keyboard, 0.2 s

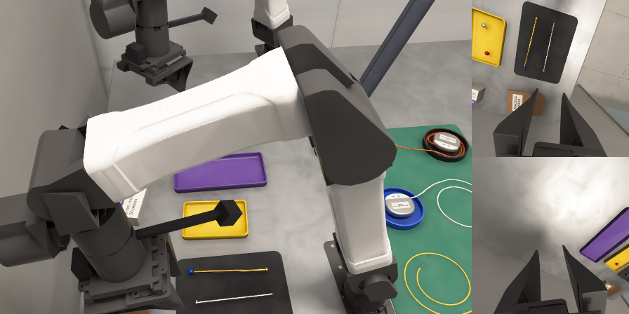R -121 534 711, -4 100 -7, 80 -1 -60, 44. L -76 536 278, 12 99 3, 16 1 -99, 44. Camera 635, 0 72 69, 100 0 0

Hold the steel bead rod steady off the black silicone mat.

R> d4 f4 s28 k1 q8 j1 L> d11 f4 w2 l1
